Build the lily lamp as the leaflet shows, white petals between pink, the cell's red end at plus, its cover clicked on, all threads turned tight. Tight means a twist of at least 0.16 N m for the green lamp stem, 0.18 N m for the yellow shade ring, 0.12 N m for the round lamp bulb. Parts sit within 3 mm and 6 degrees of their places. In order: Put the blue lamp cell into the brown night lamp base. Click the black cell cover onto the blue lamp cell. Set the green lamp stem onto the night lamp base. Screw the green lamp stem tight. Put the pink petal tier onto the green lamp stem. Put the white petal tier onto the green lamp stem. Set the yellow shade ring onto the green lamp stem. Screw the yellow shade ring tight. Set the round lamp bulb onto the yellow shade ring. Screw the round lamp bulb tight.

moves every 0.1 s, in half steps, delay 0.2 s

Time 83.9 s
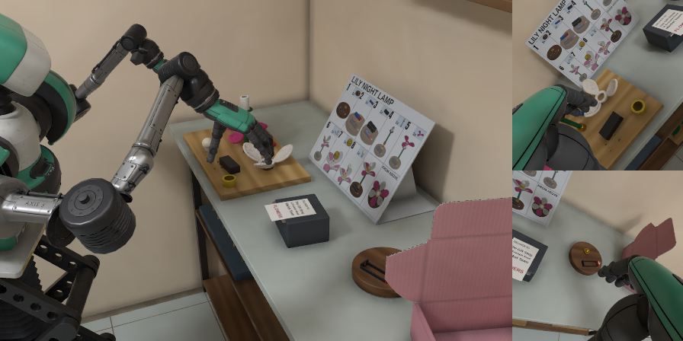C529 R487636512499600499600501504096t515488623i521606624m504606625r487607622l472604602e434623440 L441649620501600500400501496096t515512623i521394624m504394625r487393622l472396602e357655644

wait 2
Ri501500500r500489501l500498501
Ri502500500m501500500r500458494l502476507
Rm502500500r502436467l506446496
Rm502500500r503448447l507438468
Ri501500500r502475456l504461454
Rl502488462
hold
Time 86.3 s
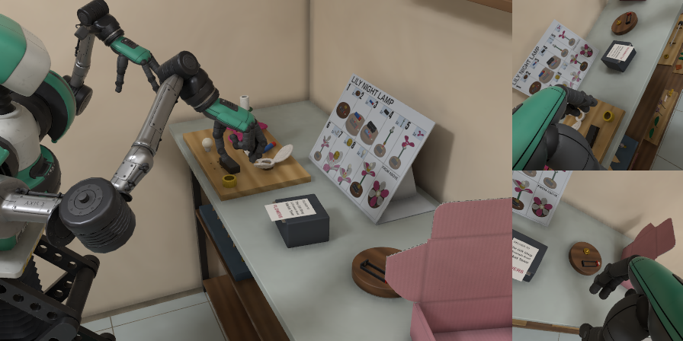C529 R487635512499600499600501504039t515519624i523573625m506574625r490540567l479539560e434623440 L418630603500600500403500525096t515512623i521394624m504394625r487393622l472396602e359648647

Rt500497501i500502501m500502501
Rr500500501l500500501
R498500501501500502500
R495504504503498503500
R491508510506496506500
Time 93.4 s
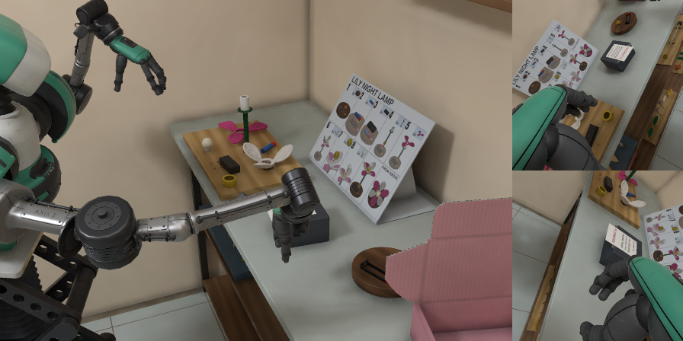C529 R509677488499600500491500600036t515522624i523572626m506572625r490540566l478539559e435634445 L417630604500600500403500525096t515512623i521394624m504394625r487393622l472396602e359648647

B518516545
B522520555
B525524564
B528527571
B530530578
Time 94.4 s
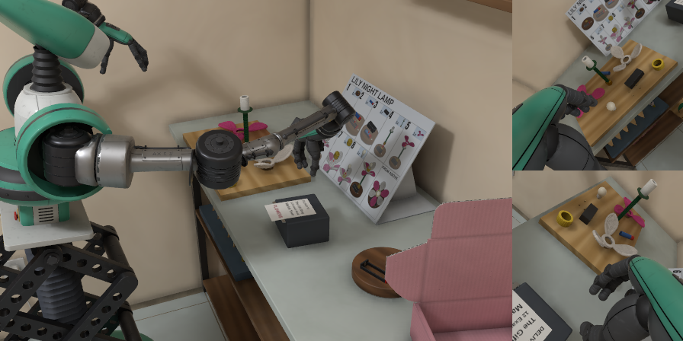C529 R528677582499600499451500587036t515522624i523572626m506572625r490540566l478539559e476634508 L397630650500600500401500483096t515512623i521394624m504394625r487393622l472396602e328648665

B530529578
B528527572
B525524564
B521520554
B517516544
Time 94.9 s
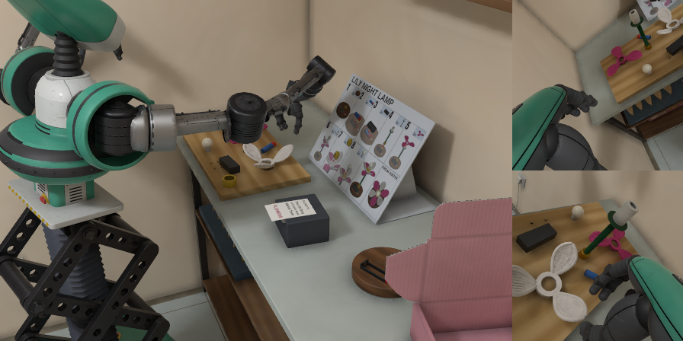C529 R517677649500600499428500569036t515522624i523572626m506572625r490540566l478539559e489634568 L372630676500600500411500455096t515512623i521394624m504394625r487393622l472396602e299648670

B513512533
B509508522
hold
hold
hold
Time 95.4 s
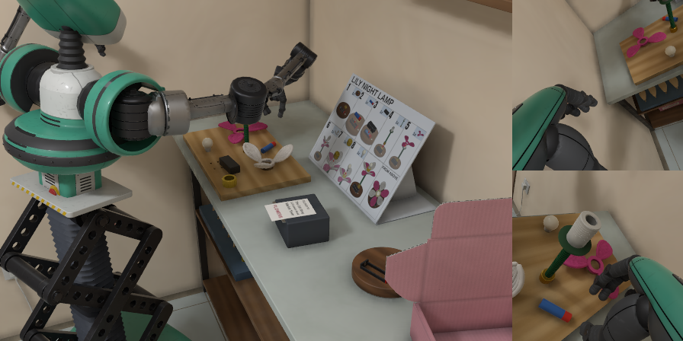C529 R508677671500600499421501561036t515522624i523572626m506572625r490540566l478539559e489634587 L361630683500600500416500446096t515512623i521394624m504394625r487393622l472396602e289648670

hold
hold
hold
R500514500
R501532497
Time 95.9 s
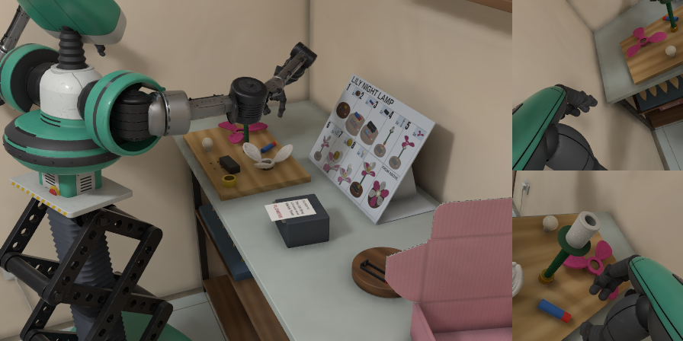C529 R508677671500600499421500561036t515522624i523572626m506572625r490540566l478539559e489634588 L361630683500600500416500446096t515512623i521394624m504394625r487393622l472396602e289648670

R501554496
R499566498
R499560498
R499542498502500499500
R501520497
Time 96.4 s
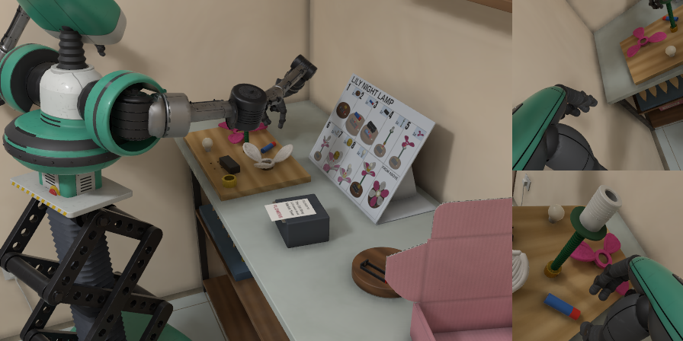C529 R508688670500600499421500561036t515522624i523572626m506572625r490540566l478539559e489639587 L361630683500600500416500446096t515512623i521394624m504394625r487393622l472396602e289648670

hold
hold
hold
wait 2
R490502495
R481506490
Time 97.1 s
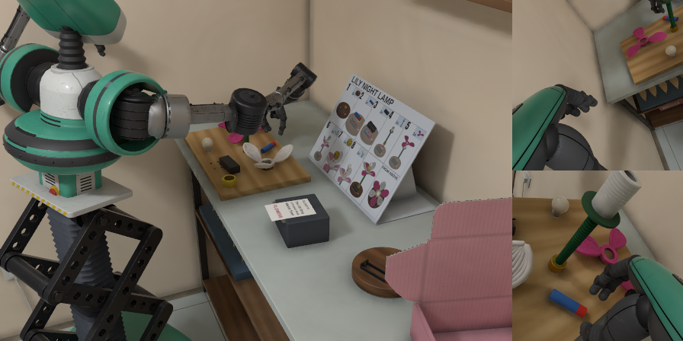C529 R508692670500600500421500561036t515522624i523572626m506572625r490540566l478539559e489641587 L361630683500600500416500446096t515512623i521394624m504394625r487393622l472396602e289648670

R476516485500498500500
R478526487
R487532492
R495532498
R500532500
